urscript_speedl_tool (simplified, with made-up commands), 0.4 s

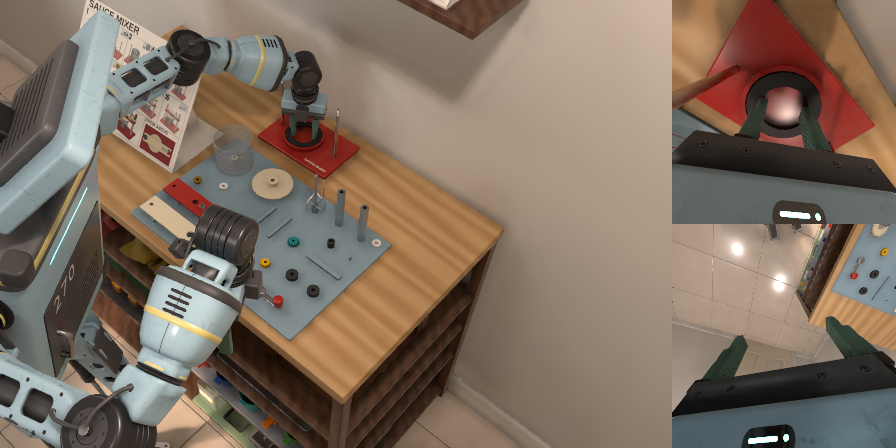R -111 1052 670, 0 100 0, 15 -1 99, 110. L -15 1416 1477, 0 100 0, 99 0 -17, 45. Base. Camera 1450, 4 77 63, 100 -5 0

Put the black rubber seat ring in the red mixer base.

right: speedl(in_tool([0.000, 0.000, 0.000, 0.00, 0.00, 0.00]), a=5)
right: rq_move(0)
left: speedl(in_tool([0.000, 0.001, 0.019, 0.00, 0.00, 0.00]), a=5)
left: rq_move(138)
set_base([0.000, 0.000, 0.000])
